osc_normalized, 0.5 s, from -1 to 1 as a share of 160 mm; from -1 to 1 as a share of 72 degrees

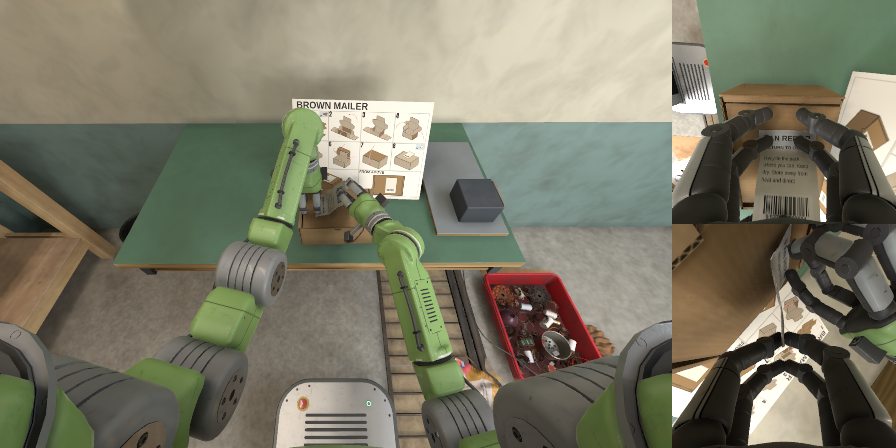R 607 -36 161, 89 39 -23, -9 66 75, 0, tips 18 -5 146, 18 6 146, -18 6 145, -18 -5 146. L 600 69 108, 3 0 -100, 100 4 3, 25, tips 19 21 147, 18 -21 146, -18 -21 146, -18 20 146. Base. Head 0 54. Camera 106 0 698, 58 0 -81, 0 -100 0

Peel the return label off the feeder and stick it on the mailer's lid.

[0.000, 0.000, 0.000, 0.000, 0.000, 0.000, 1.00, 0.000, 0.000, 0.000, 0.000, 0.000, 0.000, 0.000, 0.000, 0.000, 0.000, 0.000, 0.000, 0.001, -0.043, -0.035, 0.000, 0.000, 0.000, 0.59, 0.000, 0.000, 0.000, 0.000, 0.000, 0.000, 0.000, 0.000, 0.000, 0.000, 0.000, 0.000, 0.000, 0.000, 0.000, 0.000, 0.000]
